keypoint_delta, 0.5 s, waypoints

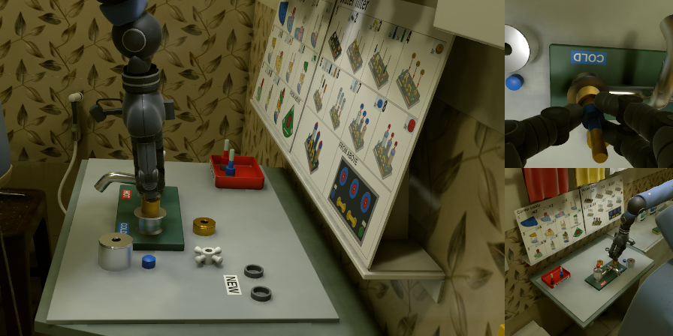R -139 399 1007, 10 99 12, -17 -10 98, 8, tips 0 -16 175, 15 14 177, -15 15 177. Camera 510, 3 33 94, 100 -10 0

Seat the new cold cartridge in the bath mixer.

R500508500498498509501500493t500512495i500491497m500489496
